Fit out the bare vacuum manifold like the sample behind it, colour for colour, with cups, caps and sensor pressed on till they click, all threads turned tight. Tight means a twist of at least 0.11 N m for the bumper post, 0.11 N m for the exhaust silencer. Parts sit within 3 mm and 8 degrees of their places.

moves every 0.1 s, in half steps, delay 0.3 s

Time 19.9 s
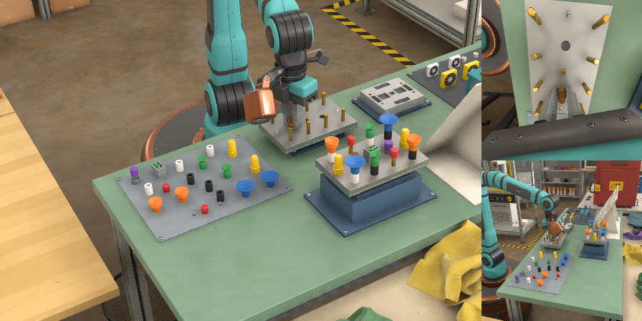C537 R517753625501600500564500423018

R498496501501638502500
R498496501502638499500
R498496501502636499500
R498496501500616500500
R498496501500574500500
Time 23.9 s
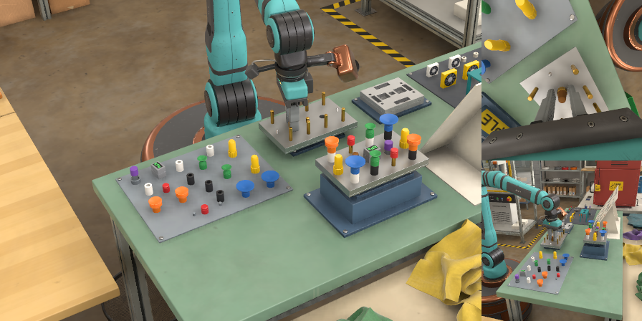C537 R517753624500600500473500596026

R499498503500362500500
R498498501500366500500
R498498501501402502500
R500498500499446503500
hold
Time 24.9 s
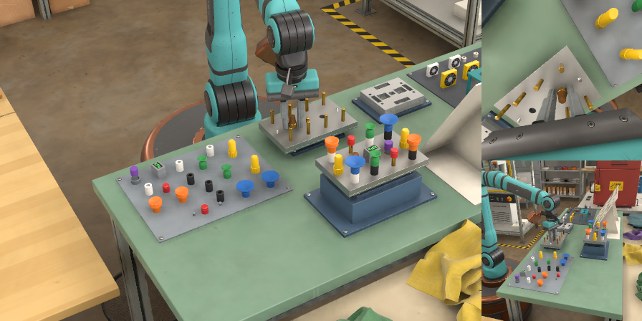C537 R517753624500600500400500493018

hold
hold
hold
hold
hold
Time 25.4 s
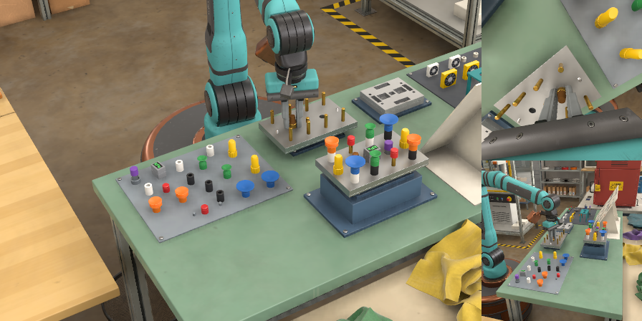C537 R517753624500600500400500493017

hold
R498498501500546500500
R498498501500590500500
R498498501500626500500
R498498501500634500500
R498498501500638500500
R498498501498638501500
R498498501498638501500
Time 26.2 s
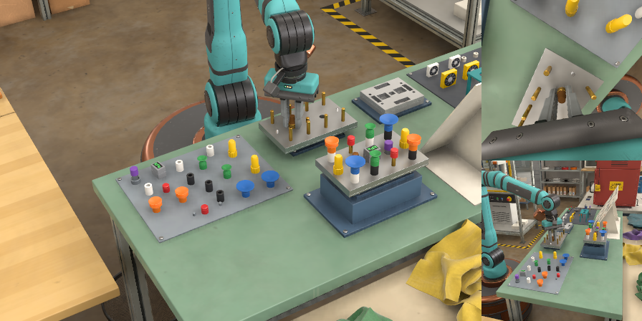C537 R517753624500600500410500543017

R498498501498636501500
R498498501498636501500
R498498501498638501500
R498498501498638501500
R498498501498638501500
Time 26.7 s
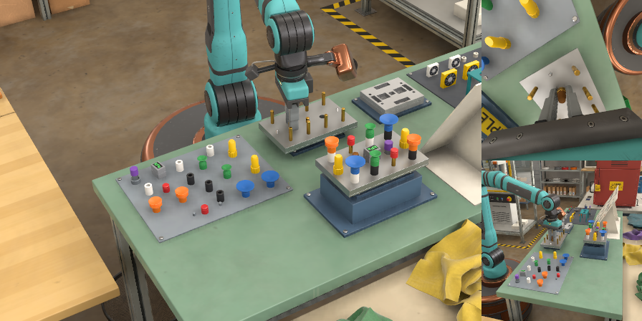C537 R517753624500600501489499599017

R498498501498638501500
R498498501498638501500
R498498501498638501500
R498496501499638503500
R498496501499638503500
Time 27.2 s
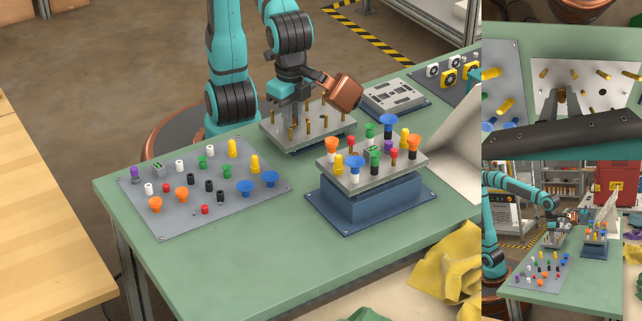C537 R517753625500600501579499561017

R498496501499636503500
R498496501499636503500
R498496501499636503500
R498496501501638502500
R498496501501638502500
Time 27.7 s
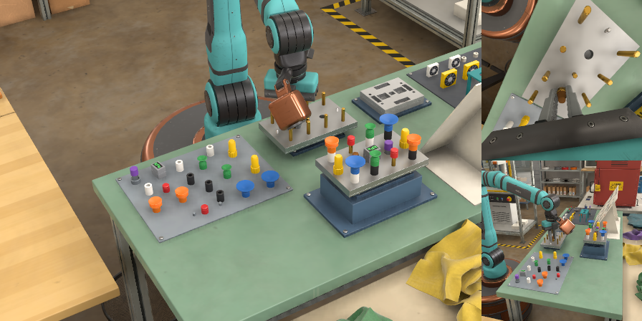C537 R517753625501600500594499465017

R498496501501638502500
R498496501501638502500
R498496501501638502500
R496496501501638502500
R496496501503638501500
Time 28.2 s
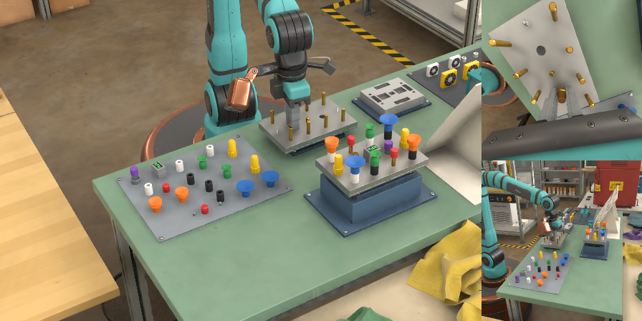C537 R517753624501600500519500402017

R496496501502636499500
R496496501502616499500
R498496501500574500500
hold
hold
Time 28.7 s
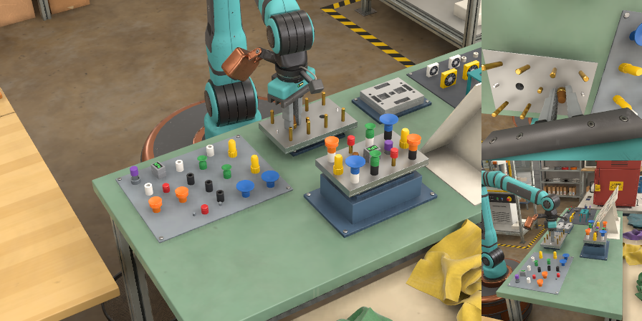C537 R517753624500600500426500432017

hold
hold
R498496501500500500510
R498496501500500500509
hold
R499498503
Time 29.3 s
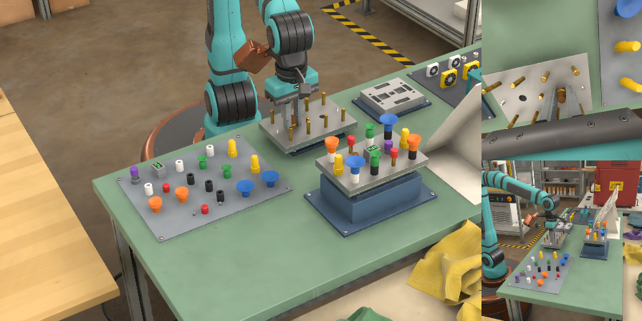C537 R517753624500600500413500451017

R499498503500494500500
R499498503500458500500
R499498503500414500500
R499498503500378500500
R501498502500364500500
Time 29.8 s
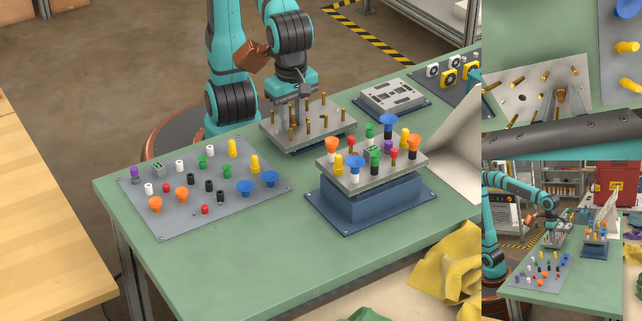C537 R517753624500600500414500449026

R501498502500360500500
R501498502500360500500
R499498503497360499500
R499498503497360499500
R499496503497360499500
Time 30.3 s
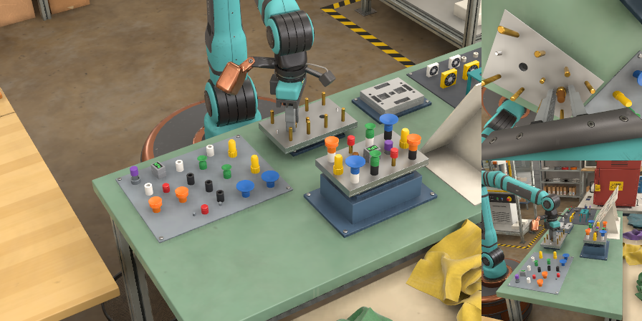C537 R517753624500600501486501401026

R498496501500360500500
R498496501500360500500
R499498503499360498500
R499498503499360498500
R499498503499360498500
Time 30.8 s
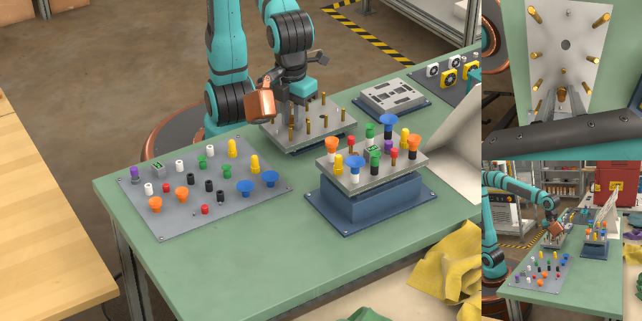C537 R517752624500600500579501438026

R500498500499360498500
R501498502499360498500
R501498502499360498500
R499498503499360498500
R498498501500360500500
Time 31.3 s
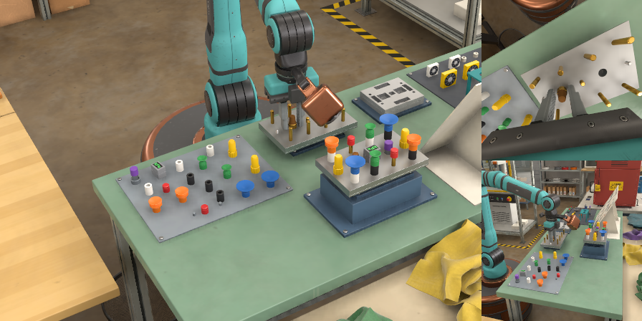C537 R517753624500600500593500537026

R498498501500360500500
R499498503500360500500
R499498503502362499500
R499496503502362499500
R500496500502360499500
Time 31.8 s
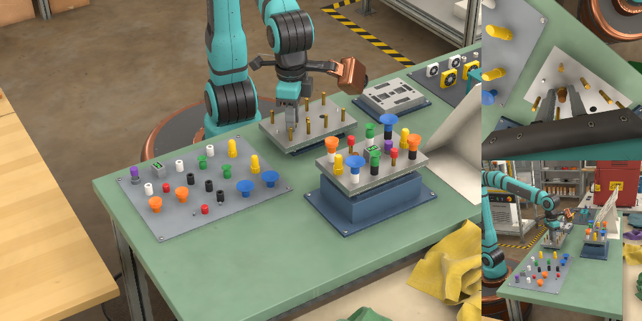C537 R517753624500600499515501599026

R500498500500360500500
R501498502500360500500
R499498503500360500500
R499498503500364500500
R498498501500402500500
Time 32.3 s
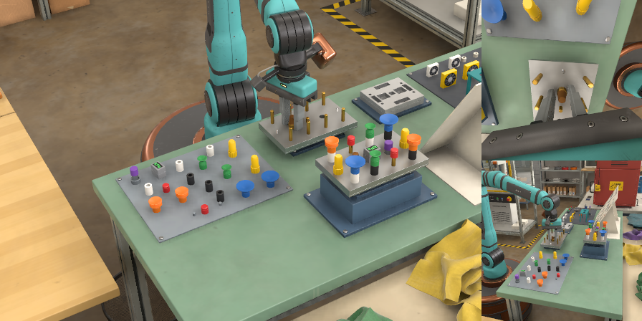C537 R517753624500600500422500563026

R501498502501446502500
hold
R501498502501496502483
hold
R498498501500502500500
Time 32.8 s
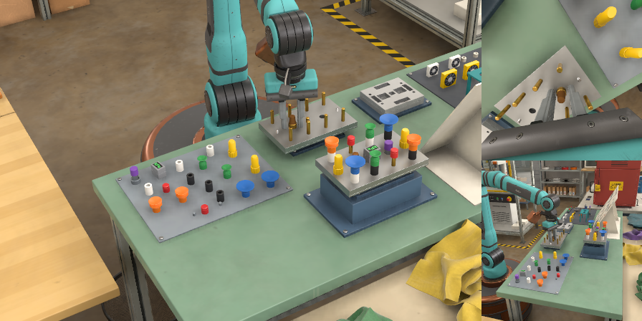C537 R517753624500600500400500493026

hold
hold
hold
R498498501498546501500
R498498501498590501500
R498498501500626500500
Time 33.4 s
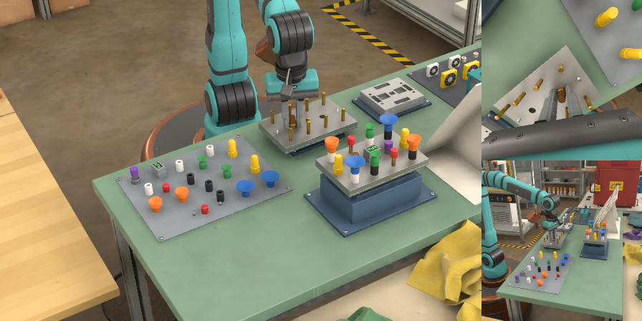C537 R517753624500600500400500493018

R498498501500634500500
R498498501500638500500
R498498501498638501500
R498498501498638501500
R498498501498638501500
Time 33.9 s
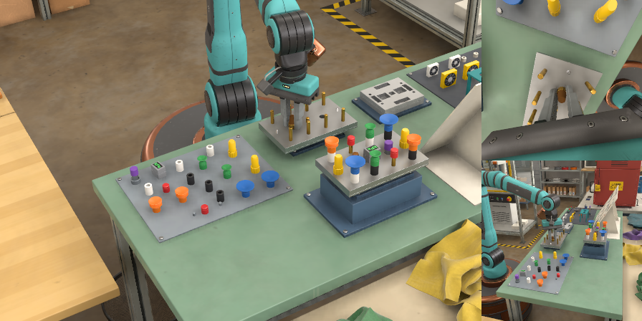C537 R517753624500600501420499560018

R498498501498638501500
R498498501498638501500
R498498501498638501500
R498496501498638501500
R498496501498638501500
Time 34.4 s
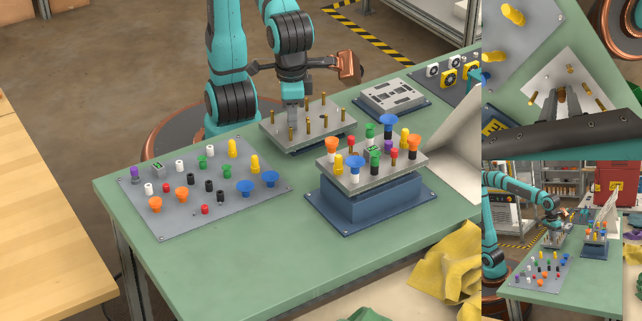C537 R517753624500600501509499600018

R498496501498638501500
R498496501498638501500
R498496501499640503500
R498496501499640503500
R498496501499638503500
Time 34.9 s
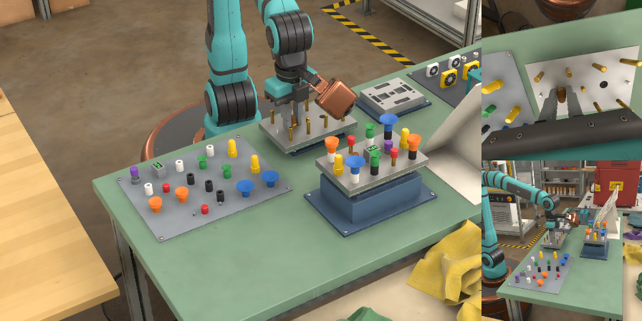C537 R517753625500600501590499545018

R498496501499638503500
R498496501501638502500
R498496501501638502500
R498496501501638502500
R498496501501638502500
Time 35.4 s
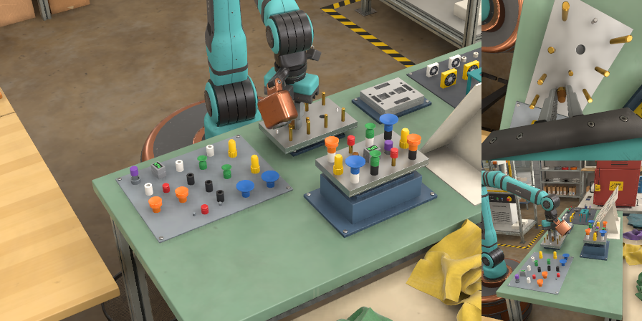C537 R517753625501600500585500447018

R498496501501638502500
R498496501501638502500
R498496501501638502500
R498496501503638501500
R498496501502638499500
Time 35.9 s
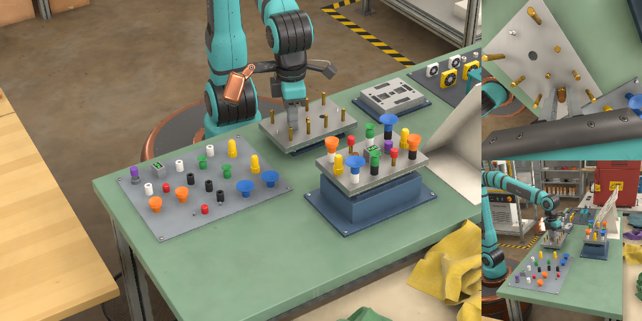C537 R517753624501600500499500400018

R498496501500618500500
R498496501500576500500
hold
hold
hold
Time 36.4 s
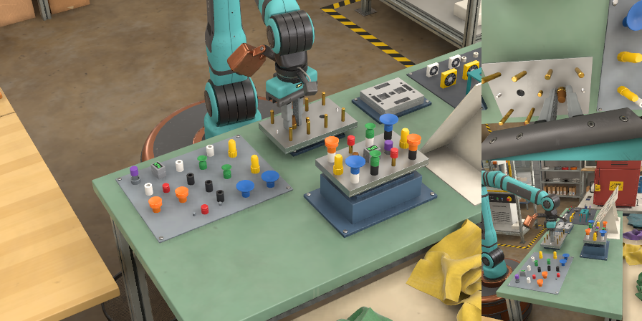C537 R517753624500600500417500444018

hold
R498496501500500500510
R498496501500500500508
hold
hold
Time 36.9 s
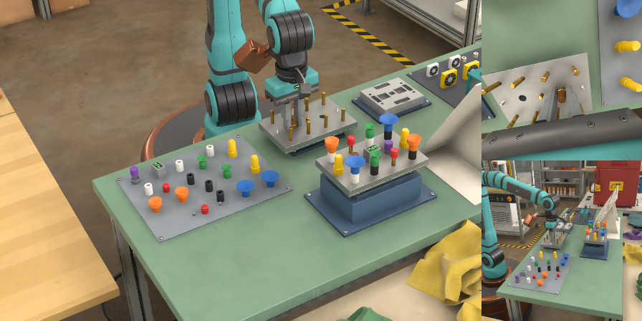C537 R517753624500600500413500451018

R499498503500494500500
R499498503500458500500
R499498503500414500500
R501498502500378500500
R501498502500364500500
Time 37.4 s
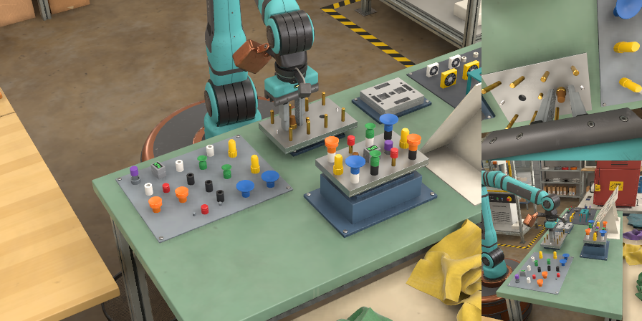C537 R517753624500600500414500449026

R501498502500360500500
R499496503499360498500
R499496503499360498500
R499498503499360498500
R499498503498360501500
